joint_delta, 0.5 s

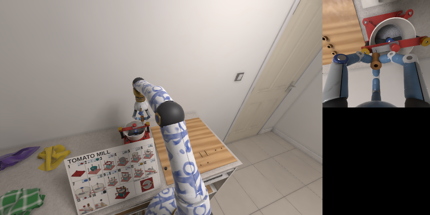R joints -3 35 9 64 -3 81 -39, 601 84 1135, 0 4 -100, 65 76 3, 18, tips 0 -18 131, 14 8 132, -15 8 131. Torso joints 579. Base. Camera 24 125 1621, 78 -24 -57, -30 -96 0

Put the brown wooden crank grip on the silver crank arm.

R501498499539498459500485t500503499i494497496m506497497 B500500500
